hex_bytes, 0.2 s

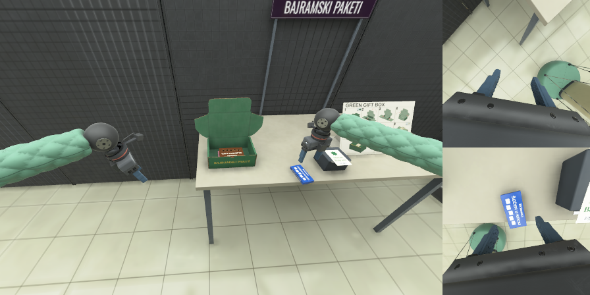R 417 526 576, 0 100 0, 97 0 25, 79. L -323 491 447, 21 97 16, 62 0 -79, 65. Base. Camera 642, 0 62 78, 100 0 0

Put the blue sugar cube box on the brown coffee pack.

7FC7C8A838077E281D5037FC8027FC800800800686800800800
